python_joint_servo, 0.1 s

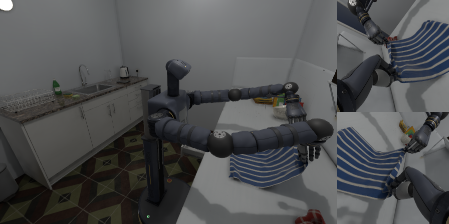R joints 97 21 -81 47 115 -73 -67, 702 -99 1072, 25 0 -97, 3 100 1, 0, tips 13 40 124, 20 45 124, 5 51 126, -12 47 122, -28 49 109. L joints 95 22 -68 44 105 -82 -69, 702 143 1096, 26 0 -97, -3 100 -1, 0, tips 15 -42 124, 23 -53 126, 3 -46 125, -12 -47 122, -28 -49 109. Torso joints 653. Base. Camera 417 -806 1525, -41 82 -41, 90 44 -1
right.servo_j([1.697, 0.361, -1.422, 0.822, 2.004, -1.274, -1.175])
right.gripper.move(0.000)
right.move_thumb(0.013, 0.040, 0.124)
right.move_index(0.020, 0.045, 0.124)
right.move_middle(0.005, 0.051, 0.126)
right.move_ring(-0.012, 0.047, 0.122)
right.move_little(-0.028, 0.049, 0.109)
left.servo_j([1.658, 0.386, -1.187, 0.772, 1.830, -1.437, -1.211])
left.gripper.move(0.000)
left.move_thumb(0.015, -0.042, 0.124)
left.move_index(0.023, -0.053, 0.126)
left.move_middle(0.003, -0.046, 0.125)
left.move_ring(-0.012, -0.047, 0.122)
left.move_little(-0.028, -0.049, 0.109)
torso.move(0.653)
base.move(0.000, 0.000, 0.000)

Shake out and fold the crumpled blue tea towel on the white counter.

right.servo_j([1.710, 0.345, -1.414, 0.784, 1.999, -1.285, -1.196])
right.move_thumb(0.018, 0.068, 0.111)
right.move_index(0.019, 0.032, 0.117)
right.move_middle(0.005, 0.042, 0.122)
left.servo_j([1.678, 0.363, -1.180, 0.728, 1.824, -1.440, -1.233])
left.move_thumb(0.021, -0.080, 0.102)
left.move_index(0.018, -0.026, 0.113)
left.move_middle(0.005, -0.037, 0.119)
left.move_little(-0.028, -0.050, 0.109)
